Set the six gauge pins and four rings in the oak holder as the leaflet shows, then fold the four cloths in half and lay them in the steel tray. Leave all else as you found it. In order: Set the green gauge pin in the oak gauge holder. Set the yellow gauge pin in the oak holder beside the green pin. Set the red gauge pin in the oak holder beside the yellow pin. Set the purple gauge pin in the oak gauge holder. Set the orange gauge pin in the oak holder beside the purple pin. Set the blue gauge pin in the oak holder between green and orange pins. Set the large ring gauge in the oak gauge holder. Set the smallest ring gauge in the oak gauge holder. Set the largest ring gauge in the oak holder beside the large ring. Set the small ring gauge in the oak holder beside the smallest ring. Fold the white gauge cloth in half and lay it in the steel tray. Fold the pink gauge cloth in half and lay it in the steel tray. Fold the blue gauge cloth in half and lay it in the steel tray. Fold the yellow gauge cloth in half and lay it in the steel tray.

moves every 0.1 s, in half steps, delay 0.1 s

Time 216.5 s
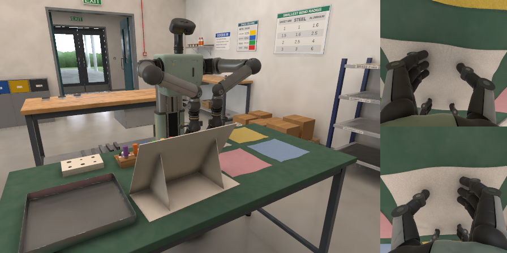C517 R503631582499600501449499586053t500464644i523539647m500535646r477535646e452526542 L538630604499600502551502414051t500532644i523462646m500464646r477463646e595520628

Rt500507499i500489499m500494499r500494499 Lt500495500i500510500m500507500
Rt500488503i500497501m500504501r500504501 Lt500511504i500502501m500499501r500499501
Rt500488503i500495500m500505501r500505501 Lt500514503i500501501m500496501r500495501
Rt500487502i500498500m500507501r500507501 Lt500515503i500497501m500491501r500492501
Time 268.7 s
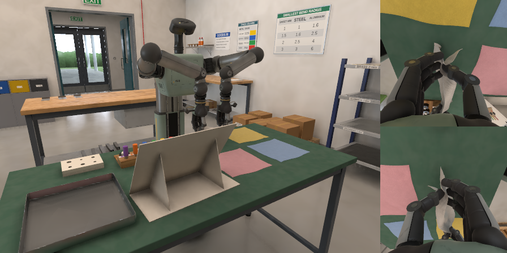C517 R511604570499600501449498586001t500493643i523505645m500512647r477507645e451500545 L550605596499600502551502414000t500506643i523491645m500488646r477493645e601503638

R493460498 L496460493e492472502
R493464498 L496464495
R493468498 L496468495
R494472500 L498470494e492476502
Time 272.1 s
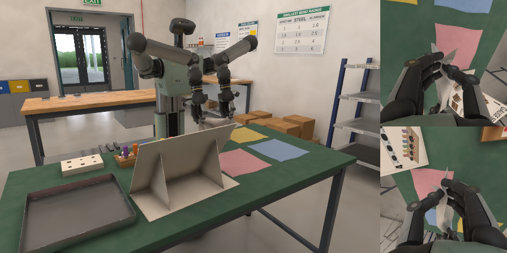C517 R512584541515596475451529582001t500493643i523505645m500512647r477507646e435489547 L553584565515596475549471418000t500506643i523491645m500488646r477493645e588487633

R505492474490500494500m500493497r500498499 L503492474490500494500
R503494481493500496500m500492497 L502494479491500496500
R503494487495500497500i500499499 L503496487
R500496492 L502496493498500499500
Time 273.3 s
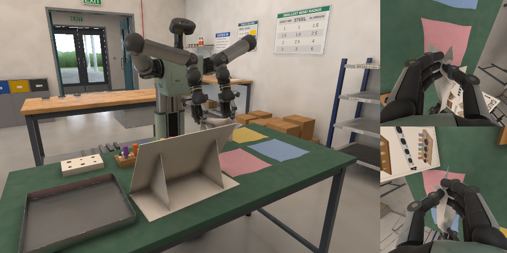C517 R513582534519593468453538580001t500493643i523504644m500512647r477506645e432490546 L554582558519593468547462420000t500506643i523491645m500488646r477493645e586486630

hold
R501498504
hold
hold
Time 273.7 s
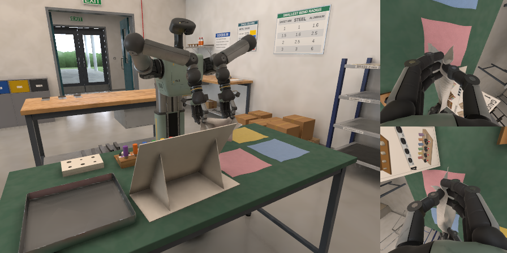C517 R514582534519593468452538580001t500493643i523504644m500512647r477506645e432490546 L554582558519593468547463420000t500506643i523491645m500488646r477493645e586486630

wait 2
B500496500
B500490500
B500483500
R493498498 B500477500
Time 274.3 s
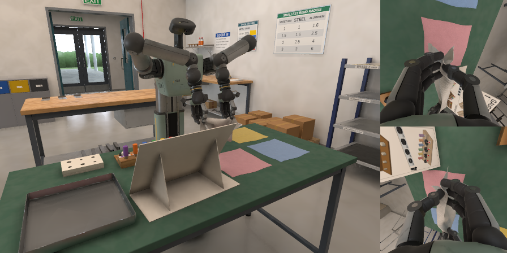C517 R512582533519593468452538579001t500493643i523504644m500512647r477506645e429490544 L552582557519593468547463420000t500506643i523491645m500488646r477493645e582486628

B500471500
B500465500
B500460500
B500456500
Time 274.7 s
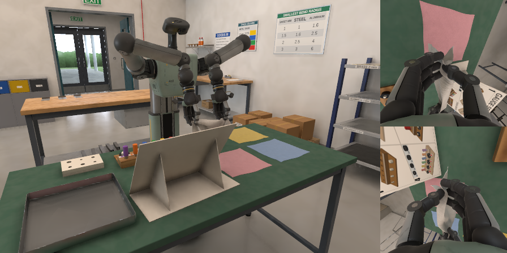C517 R502582526519593468452538580001t500493643i523504644m500512647r477506645e420490539 L542582550519593468547463420000t500506643i523491645m500488646r477493645e573486623

B500452501
B499447501
B499443500
B500439500
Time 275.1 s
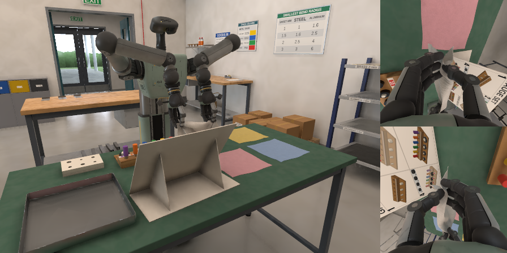C517 R481582514519593468452538579001t500493643i523504644m500512647r477506645e396490525 L521582538519593468547463420000t500506643i523491645m500488646r477493645e549486609

B500436500
B500433500
B500433500
B500430500
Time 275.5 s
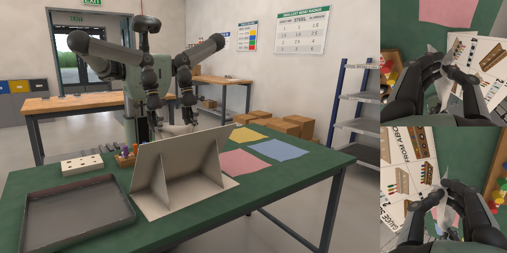C517 R459582501519593468452538579001t500493643i523504644m500512647r477506645e378490514 L499582525519593468547463420000t500506643i523491645m500488646r477493645e531486598

B500430501
B500431501
R501498504 B499430500
B499431500
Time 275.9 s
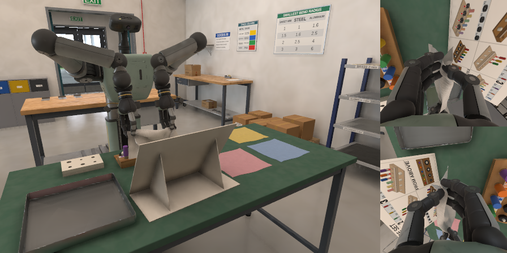C517 R433582485519593468452538579001t500493643i523504644m500512647r477506645e352490497 L473582509519593468548463420000t500506643i523491645m500488646r477493645e505486582

B500433500
B500435500
B500436500
B500440501
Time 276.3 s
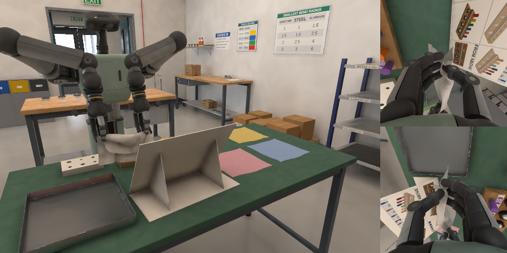C517 R407582470520593468452538579001t500493643i523504644m500512647r477506645e326490482 L447582494519593468547462420000t500506643i523491645m500488646r477493645e479486566

B500443500
B500447500
B500453500
B499457500
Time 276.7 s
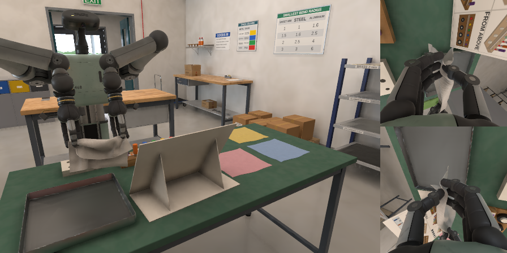C517 R385582456520593468452538579001t500493643i523504644m500512647r477506645e304490469 L425582480519593468548463420000t500506643i523491645m500488646r477493645e457486553

B499462500
B500467501
B500473501
B500479500
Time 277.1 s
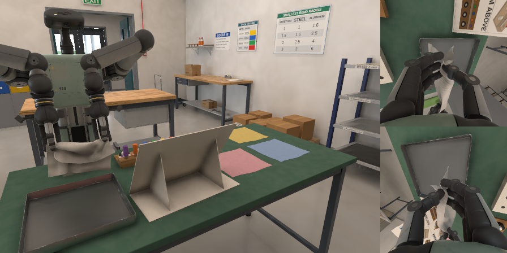C517 R371582448520593468452538579001t500493643i523504644m500512647r477506645e290490460 L411582472519593468548462420000t500506643i523491645m500488646r477493645e443486545

B500485500
B500491500
hold
hold
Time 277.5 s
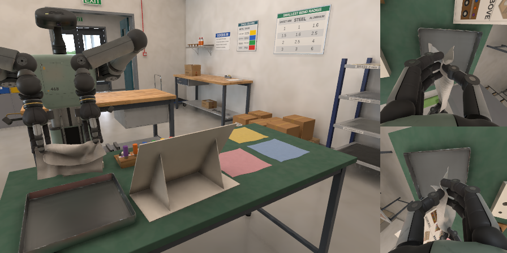C517 R365582444520593468452538579001t500493643i523504644m500512647r477506645e284490456 L404582468519593468548463420000t500506643i523491645m500488646r477493645e437486541

hold
hold
hold
hold
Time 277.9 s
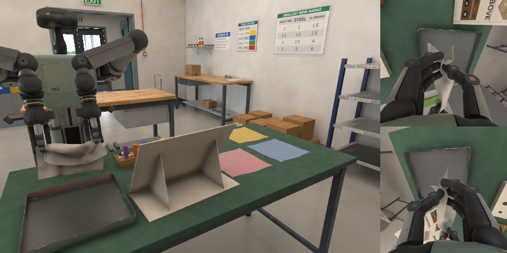C517 R365582444519593468452538579001t500493643i523504644m500512647r477506645e284490456 L405582468519593468548463421000t500506643i523491645m500488646r477493645e436486541

hold
hold
hold
hold
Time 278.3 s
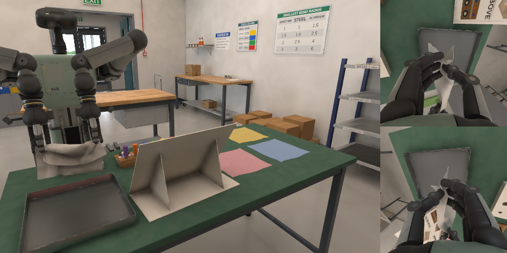C517 R365582444520593468452538579001t500493643i523504644m500512647r477506645e284490456 L405582468519593468548463420000t500506643i523491645m500488646r477493645e436486541

R501500498 L501498498
R502500491498500499500 L502500491498500499500
R503502482495500497500 L505502482495500497500
R505504474495500497500 L507500473495500497500
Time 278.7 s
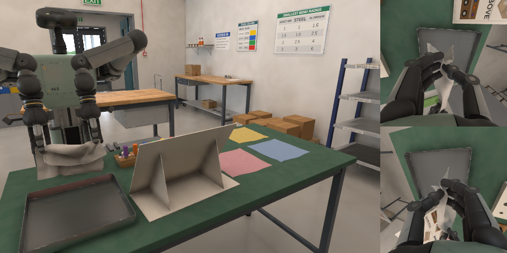C517 R365582443520592467452538579001t500493643i523504644m500512647r477506645e284490456 L405582467520592467547462421000t500506643i523491645m500488646r477493645e436487540

R509506464495500495500 L510500462493500496500
R513506457492500494500 L512504455492500494500
R513508451491500496500 L515504450493500496500
R516508446491500496500 L518504445491500496500
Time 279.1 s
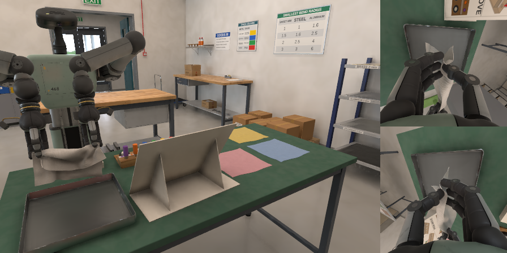C517 R367584435523590463453543577001t500493643i523504644m500512647r477506645e283493455 L407583459523590463546457423000t500506643i523491645m500488646r477493645e434489537

R521510440492500494500 L521504440490500494500
R523512440492502494500e515516496 L525504439492500494500
R523510440493502496500 L524504437493500496500e479518477
R528510436493500496500 L528504436493500496500e477520475
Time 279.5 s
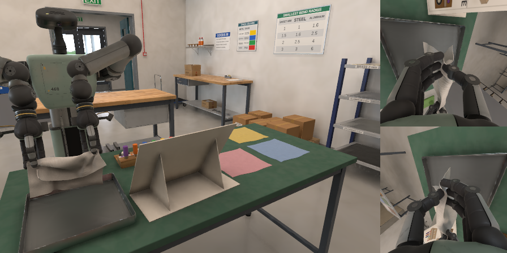C517 R372587421525587458456549575001t500493643i523504644m500512647r477506645e285496454 L412584445526587458545451425000t500506643i523491645m500488646r477493645e430492532

R530512438 L532504435493502498500e476524473
R533512439497500497500 L534506436
R534512443498500499500 L535506440498500499500
R534512445 L536506444
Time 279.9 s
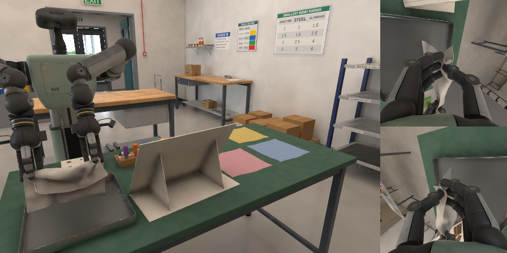C517 R378590407527585455457552573001t500493643i523504644m500512647r477506645e291500453 L419586430527585455543448427000t500506643i523491645m500488646r477493645e425497527

R534514449 L531506448
R530516452 L530508450
R527516457 L527510455
R525518462 L525512462
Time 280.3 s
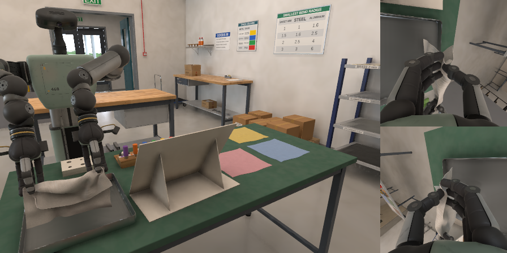C517 R386593394527585455456553573001t500493643i523504644m500512647r477506645e301506453 L427588417527585455544447427000t500506643i523491645m500488646r477493645e418505521

R519520470 L522512469
R516520477 L516512475
R512518484 L510514485
R506518492 L507516494
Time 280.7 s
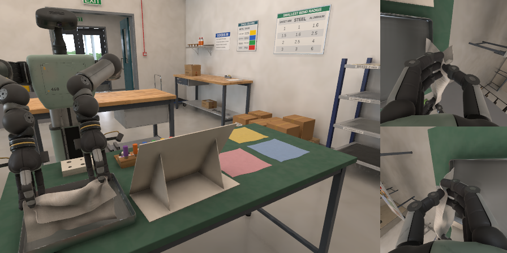C517 R391598386527585455456553573001t500493643i523504644m500512647r477506645e309512455 L431592409527585455544448427000t500506643i523491645m500488646r477493645e409514516

R501520502 L501516504
R498520507 L497518511
R495520512 L495524518
R492520515 L491528521
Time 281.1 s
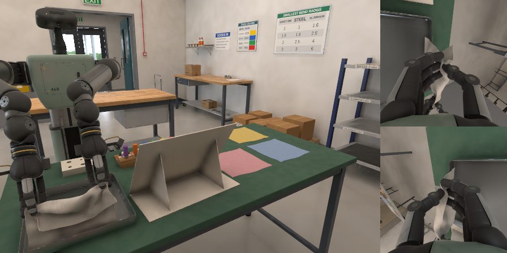C517 R391603385527585455456553573001t500493643i523504644m500512647r477506645e311515455 L432596408527585455544447427000t500506643i523491645m500488646r477493645e408518515

R490522517 L489530526
R489522522 L485530529
R488520522 L486530531e525512509
R488520522e495506497 L486530531e521514509
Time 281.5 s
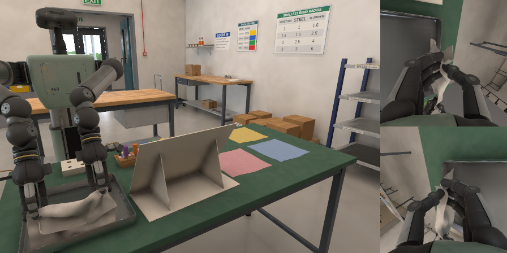C517 R389608388527585454456553573001t500493643i523504644m500512647r477506645e309517454 L429603412527585455543447427000t500506643i523491645m500488646r477493645e413517517

R488522524e496506499 L486530531e521514509
R488520524 L486528531e517510508
R488518522 L485526529
R489516520 L487524527
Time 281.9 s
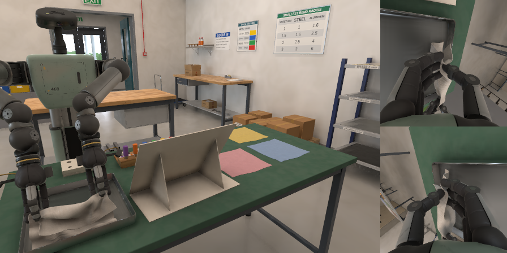C517 R387613393527585454456553573001t500493643i523504644m500512647r477506645e306517453 L426610418527585454543447427000t500506643i523491645m500488646r477493645e419519519

R489516520 L484524525
R489518520 L486522525
R489518520 L487522527
R489518522 L485524529
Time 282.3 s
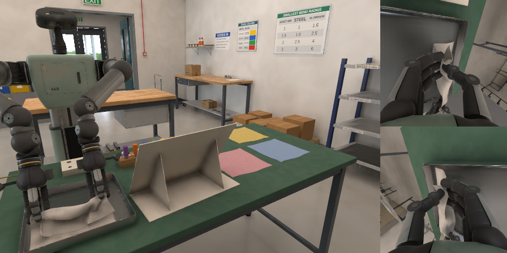C517 R384618397527585454457553573001t500493643i523504644m500512647r477506645e303519452 L423615423527585454543447427000t500506643i523491645m500488646r477493645e422520520

R489516520 L485522527
R489516522 L487520527
R488516522 L485522527
R488514522 L485520527
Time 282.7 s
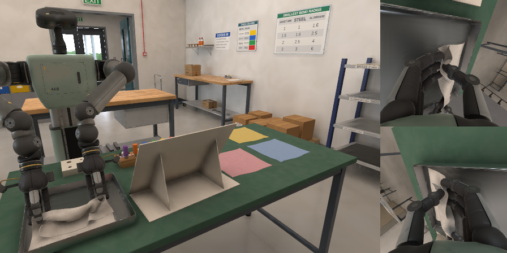C517 R382622401527585454456553573001t500493643i523504644m500512647r477506645e300521451 L420621429527585454543447427000t500506643i523491645m500488646r477493645e425522522

R491512519 L486518525
R492512517 L490516524
R492510515 L491514521
R493508512 L492510517
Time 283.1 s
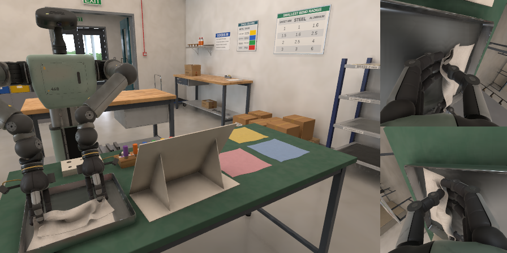C517 R380625405527585454456553573001t500493643i523504644m500512647r477506645e299522451 L417625434527585454543447427000t500506643i523491645m500488646r477493645e426523523

R494506510 L493506512
R496502507 L496504507
R497500505
hold
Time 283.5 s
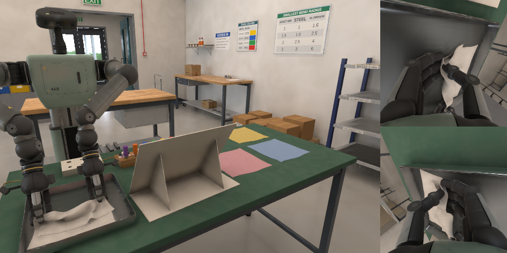C517 R379627406527585454456553573001t500493643i523504644m500512647r477506645e298522451 L416627436527585454543447427000t500506643i523491645m500488646r477493645e427524523

hold
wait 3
L501496504
hold
hold
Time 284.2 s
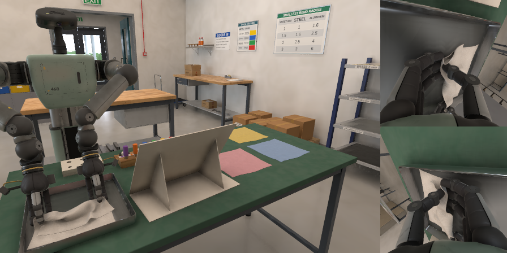C517 R378627406527585454456553573001t500493643i523504644m500512647r477506645e298522451 L416627436527585455543447427000t500506643i523491645m500488646r477493645e427524523

hold
Rt500505498i500501501m500493498 Lt500496498
Rt500501499i500503501m500495498r500501500 Lt500501500i500500501m500503499r500498501
R501496502502500501500t500493501i500509502m500501499r500506501 L501498504502500501500t500509502i500495501m500498500r500493502
Rt500495501i500506502m500498499r500504501 Lt500507502i500497501m500501500r500496502
R499496504504500501500t500491501i500507501m500502499r500506501 L499496502503500503500t500510502i500494500m500496500r500494501
R497496505505500503500t500496501i500503501m500501500r500503501 L499496504505500503500t500504501i500498500m500499500r500498500
